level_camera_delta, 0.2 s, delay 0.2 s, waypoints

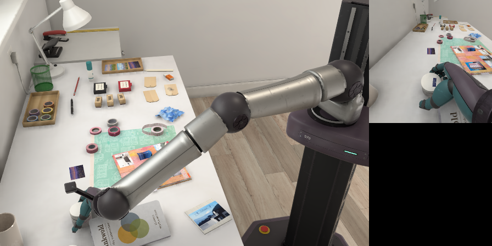R -297 836 769, -57 82 0, 0 0 100, 81, tips 15 -1 124, 21 95 125, 4 95 125, -12 96 122, -27 93 108. Camera 870, 0 56 83, 100 0 0

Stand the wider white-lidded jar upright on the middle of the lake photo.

R499500499500499500496t500506500i500494500m500494500r500494500l499495500
